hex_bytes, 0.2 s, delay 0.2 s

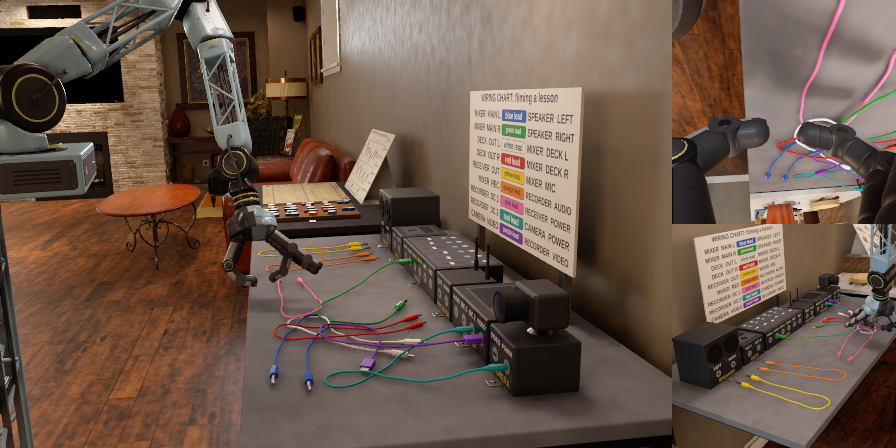R -174 404 1339, 20 90 -39, 97 -12 22, 25, tips 0 -25 158, 30 122 159, 0 23 160, -30 122 159. Camera 469, -1 20 98, 100 3 0

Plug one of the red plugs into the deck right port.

6C298F7D57108435FBE068008097FF8008028098007F47FE8007F480D
